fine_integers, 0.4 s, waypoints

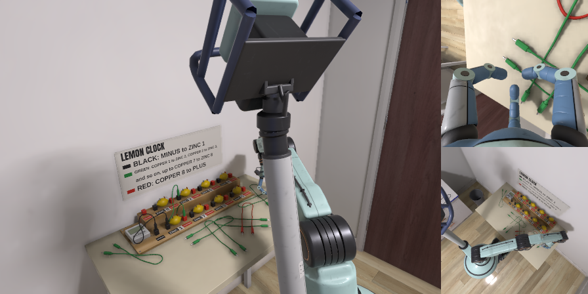R 402 -348 37, -50 20 -84, 78 -31 -53, 28, tips 0 -22 132, 19 11 132, -19 11 133. Base. Camera -300 563 697, 72 -60 -34, -65 -76 -4
40238,-34800,3741,-21864,-14802,4258,2833,0,-2222,13229,1928,1095,13246,-1916,1102,13255,0,0,0

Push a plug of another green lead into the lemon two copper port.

37227,-33957,1573,-21714,-15067,4436,2822,0,-2143,13171,1948,1135,13236,-1904,1177,13210,4,-1,0
